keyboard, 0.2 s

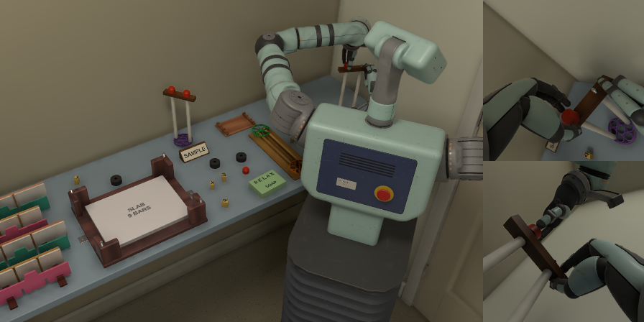R 450 1022 1672, -8 0 100, 0 -100 0, 2, tips 13 28 104, 14 47 106, 5 38 53. L 378 999 1661, 0 100 0, 5 0 -100, 31, tips 13 -17 105, 20 -61 105, 5 -61 105. Base. Camera 1221, 0 66 75, 100 0 0

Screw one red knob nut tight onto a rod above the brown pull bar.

R> x2 L> d1 r1 q21
